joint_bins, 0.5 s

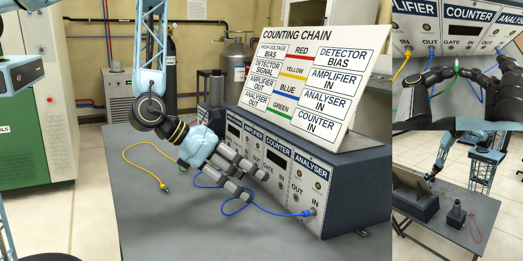R joints 5 62 -31 120 -25 -61 111, 716 -323 77, 80 -17 -58, -10 -98 15, 6, tips 0 -18 158, 30 95 176, 0 11 160, -30 94 176. Torso joints 655. Camera 442 -917 418, 24 91 -33, 97 -26 0

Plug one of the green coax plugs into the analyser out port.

155 145 125 84 102 135 144 0 128 128 128 128 128 128 128 128 128 128 128 128 128
